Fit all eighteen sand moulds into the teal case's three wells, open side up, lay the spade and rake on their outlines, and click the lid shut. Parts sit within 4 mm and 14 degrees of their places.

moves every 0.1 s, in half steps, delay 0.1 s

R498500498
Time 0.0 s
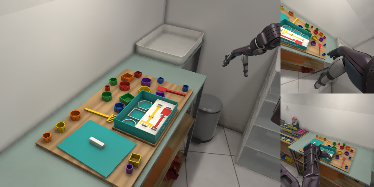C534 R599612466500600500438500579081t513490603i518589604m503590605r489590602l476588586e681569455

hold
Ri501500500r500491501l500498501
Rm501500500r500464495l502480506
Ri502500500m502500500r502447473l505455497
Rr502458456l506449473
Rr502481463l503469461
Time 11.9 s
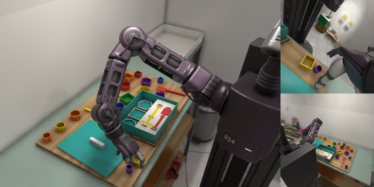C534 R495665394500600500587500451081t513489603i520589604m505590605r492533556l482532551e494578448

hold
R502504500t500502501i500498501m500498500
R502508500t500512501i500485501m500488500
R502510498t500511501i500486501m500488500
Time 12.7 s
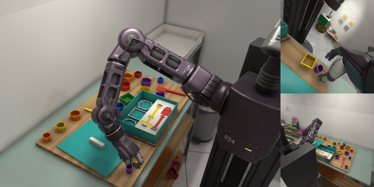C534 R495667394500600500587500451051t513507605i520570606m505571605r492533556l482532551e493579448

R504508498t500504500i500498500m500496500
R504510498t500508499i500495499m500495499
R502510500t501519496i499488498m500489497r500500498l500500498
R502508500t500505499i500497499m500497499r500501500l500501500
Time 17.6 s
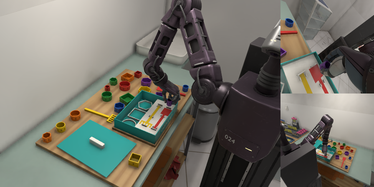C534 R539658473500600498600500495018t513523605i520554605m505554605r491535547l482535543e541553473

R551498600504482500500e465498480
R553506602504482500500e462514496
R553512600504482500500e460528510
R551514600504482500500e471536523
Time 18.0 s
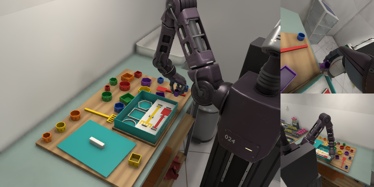C534 R550659493500600499600500506018t513523605i520554605m505554605r491536547l482535543e534552469

R553514602502482500500e496538538
R553514600502482498500e518538547
R551514596504482498500
R542514584504484500500
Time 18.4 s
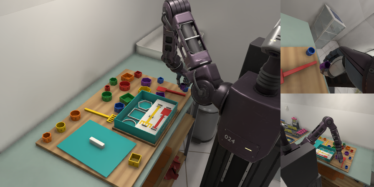C534 R561662513500600498598500518018t513523605i520554605m505554605r491536547l482535543e534559477

R533510565504488500500
R522506541504492500500
R509502522
R502500508
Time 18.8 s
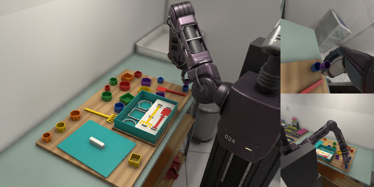C534 R569665527500600499597500526018t513523605i520554605m505554605r491536547l482535543e540565484

hold
R500498500
R500498500500498500500
hold
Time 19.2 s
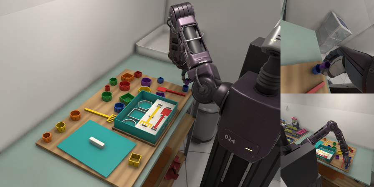C534 R569666528500600500596500527018t513523605i520554605m505554605r491536547l482535543e540566484

hold
Rt500513496m501493497
hold
hold
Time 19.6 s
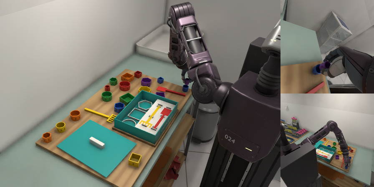C534 R569666529500600500596500527018t513523605i520554605m505554605r491536547l482535543e540566484

hold
hold
R500498496
R498498496
hold
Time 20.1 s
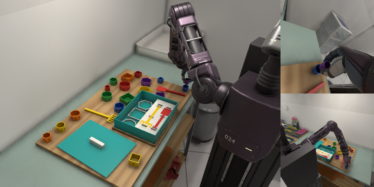C534 R569666528500600500596500527018t513523604i520554605m506554605r491536547l482535543e540566484

hold
hold
R500500496
R500504496
R500508498
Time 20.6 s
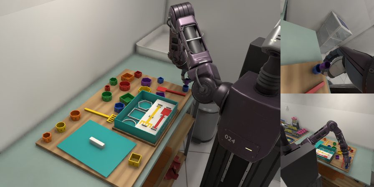C534 R569666528500600500596500527018t513523604i520554605m506554605r491536547l482535543e540566484

R500512498
R500512498
R500510496
R500510496
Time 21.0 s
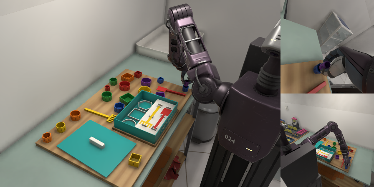C534 R569668528500600500596500527018t513523604i520554605m506554605r491536547l482535543e539567485

R500510496
R500510498
R500510498e502510508
R500510498e512508509
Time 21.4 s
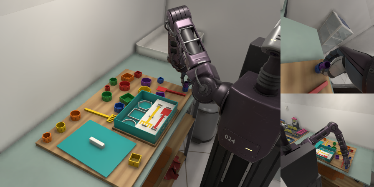C534 R569671528500600500596500527018t513523604i520554605m506554605r491536547l482535543e538569486

R502510498e519508511
R500508498t501513497i500495499m499492497e512506507
Re508504506
R500498496
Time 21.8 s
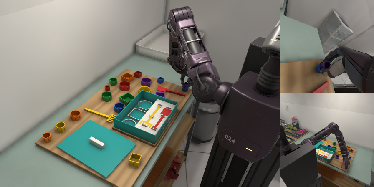C534 R569672528500600500596500527018t513523605i520553605m506554604r491536547l482535543e541570488

hold
hold
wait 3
Rt501508498i499497499m500495498
Rt500501500i500499500m500499500
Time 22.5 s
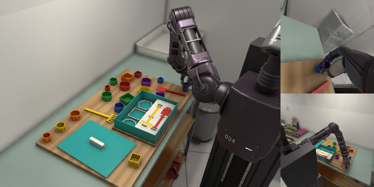C534 R569672528500600500596500527018t513523605i520554605m505554605r491536547l482535543e541570488

Rt500498500i500502500m500502500
Rt500497500i500504500m500504500
Rt500493500i500509500m500508500r500500501l500500501
Rt500491500i500511500m500511501r500499504l501498502
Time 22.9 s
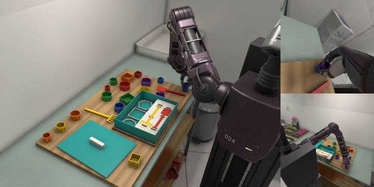C534 R569672528500600500596500527024t513520605i520557605m505557605r491536547l482535543e541570488

Rt499494500i500508500m500508501r500499503l500499504
Rr500499505l500499503
Rr500499504
Rr500499504l500500501
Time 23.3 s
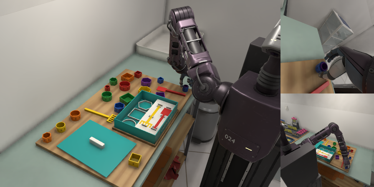C534 R569672528500600500596500527041t513513605i520566606m505566606r491534552l482533547e541570488

R498506498i500499500r500500502l501500501
R498522498l501500501e521516515
R498528498502500498500l500500501e535520520
R500518498l500500501e525516515
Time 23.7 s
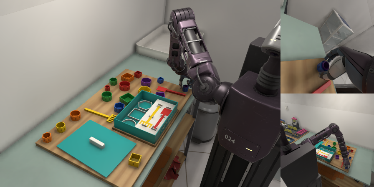C534 R569675528500600500596500527041t512512605i520565606m505566606r491534555l482533548e543572489

Rl500500501
Rl500500501
Rl500500501
Rt500505500i500496500m500496500l501500501
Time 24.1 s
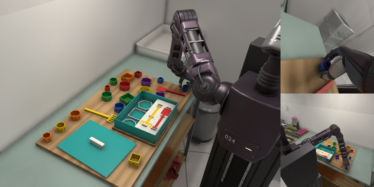C534 R568677528501600501596499527040t512512605i520565606m505566606r491534555l482533549e546573490

Rt500506500i500494500m500494500
Rt500506500
Rt500506500i500494500m500494500
Rt500506500i500494500m500494500
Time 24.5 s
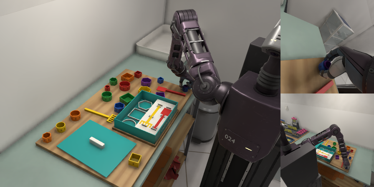C534 R569677528501600500596499527029t513518605i520560606m505560606r491534555l482533550e546573490

Rt500502499i499498499m500499499
Rt501507498i499498499m500498498
Rt501512497i499496499m500496498r500500498l500500498
R500498498t501514497i499494499m500494499
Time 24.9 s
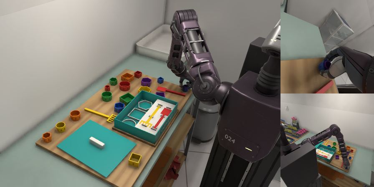C534 R569677528501600500596499527027t513519605i520558605m505559605r491534555l482533549e546573490

R496480494500498502500m500494498r500500497
R488456491500496502500i499493498l501500498
R473440481500488502500r500500498e488450465
R457438470498482500500r500500498l501500498e458446450
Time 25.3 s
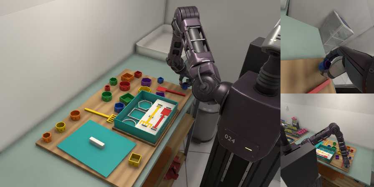C534 R567671528500600500596500530025t513520605i520558605m505559605r492534552l482533547e546569488

R434452459498474500500e431456443
R416468450500466500500r500500498l500500498
R405480442500462500500
R405482442500462502500r500501498
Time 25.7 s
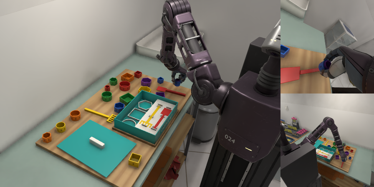C534 R552662519500600500587500549025t512520605i520558605m505559605r492534550l482533545e534560477

R405480442500460502500
R403480442500460502500
R403484440498460500500e482478455
R401486441498460502500r500501499l500501499e488482463
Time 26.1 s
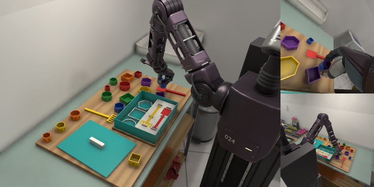C534 R532659508500600500570500571025t512520605i520558605m505559605r492535549l482533544e523555464

R401492443500460502500e486490467
R401496443500460502500e489496480
R401498443500460502500e487500487
R399498443500460502500e483504485
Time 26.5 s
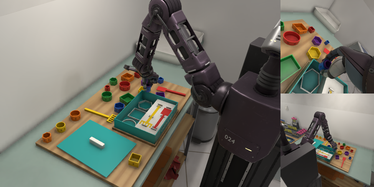C534 R511657496500600500547500588025t512520605i520558605m505559605r492535548l482534543e520552457

R399500443500460502500e477508483
R401500443498460502500e477510485
R403502442498460500500e478516497
R405506442500460500500e481524515
